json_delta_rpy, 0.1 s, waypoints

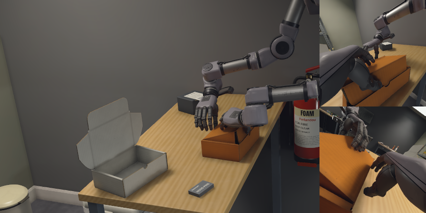R 436 12 916, -8 39 -92, 21 91 37, 61, tips 15 9 125, 24 85 125, 5 85 125, -14 85 122, -36 85 109. L 323 92 954, 1 -60 -80, -80 47 -37, 61, tips 15 -9 124, 24 -84 125, 5 -85 125, -14 -87 122, -36 -85 110. Base. Camera 173 1775 1665, 24 -91 -34, -97 -22 -11

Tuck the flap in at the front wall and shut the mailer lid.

{"right": {"position": {"x": -0.3, "y": -0.2, "z": 0.1}, "rotation": {"roll": 0.0, "pitch": 0.0, "yaw": 0.2}, "grip": 0.63, "thumb": {"thumb_x": 0.1, "thumb_y": 0.2, "thumb_z": 0.0}, "index": {"index_x": -0.1, "index_y": 0.8, "index_z": 0.9}, "middle": {"middle_x": 0.0, "middle_y": 0.2, "middle_z": 0.0}, "ring": {"ring_x": -0.3, "ring_y": 0.1, "ring_z": 0.0}, "little": {"little_x": -0.1, "little_y": -0.1, "little_z": 0.0}}, "left": {"position": {"x": -2.2, "y": 0.9, "z": -2.1}, "rotation": {"roll": 0.1, "pitch": 0.5, "yaw": -0.1}, "grip": 0.48, "thumb": {"thumb_x": -0.3, "thumb_y": -3.4, "thumb_z": -0.1}, "index": {"index_x": -0.4, "index_y": -0.2, "index_z": 0.0}, "middle": {"middle_x": 0.0, "middle_y": 0.8, "middle_z": 0.0}, "ring": {"ring_x": 1.0, "ring_y": 6.0, "ring_z": 0.0}, "little": {"little_x": -0.5, "little_y": -0.7, "little_z": -0.7}}, "base": {"forward": 0.0, "left": -0.1, "turn_left": 0.0}}
